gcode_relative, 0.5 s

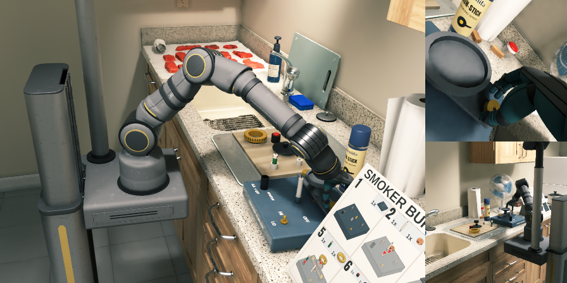R 507 -289 1001, 1 0 -100, 100 0 1, 33, tips 12 15 105, 20 60 105, 6 60 106. Base. Camera 7 -1032 1611, 21 86 -47, 98 -22 4

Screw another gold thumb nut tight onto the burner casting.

G91 G1 X-24.9 Y-22.1 Z-0.3 A0.0 B0.0 C0.0 S29.3
M100 (thumb) 0.3 0.9 -0.7
